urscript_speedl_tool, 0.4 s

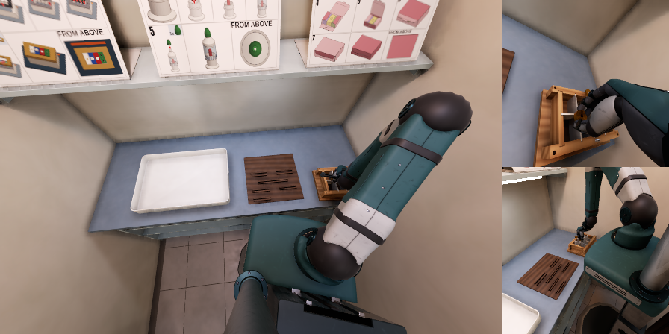R 429 815 374, 1 100 -1, 57 0 82, 17, tips 15 30 124, 24 63 126, 6 62 125. Base. Camera 964, 0 88 48, 100 0 0

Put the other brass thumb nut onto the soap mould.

speedl(in_tool([-0.209, 0.035, 0.039, 0.01, 0.01, 0.48]), a=5)
rq_move(249)
set_thumb([0.000, 0.000, 0.000])
set_index([0.000, 0.000, 0.000])
set_middle([0.000, 0.000, 0.000])
set_base([0.000, 0.000, 0.000])
